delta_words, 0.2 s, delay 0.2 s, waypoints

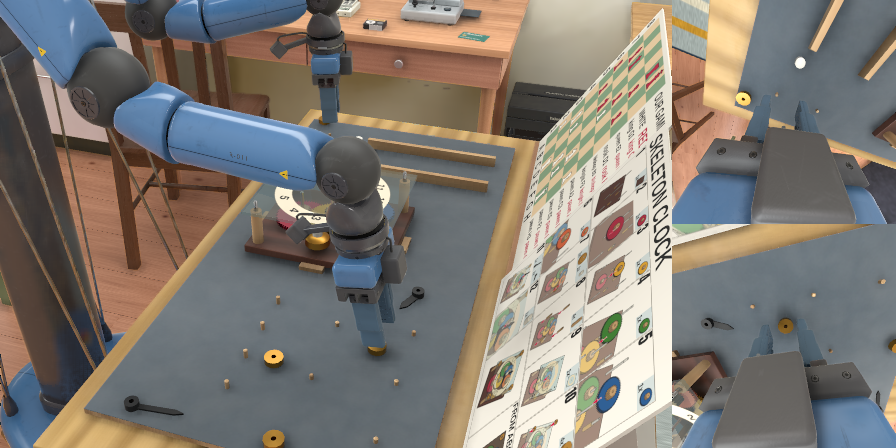R 52 632 705, 18 98 -6, -32 0 -95, 37. L -11 615 1296, 6 100 -1, -8 0 -100, 37. Base. Camera 685, 0 56 83, 100 0 0

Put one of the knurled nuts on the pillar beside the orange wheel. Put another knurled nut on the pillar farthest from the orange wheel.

R right 2 down 7 near 2 tipaway 0 L left 12 down 18 away 66 ccw 5 tipright 1 B500500500
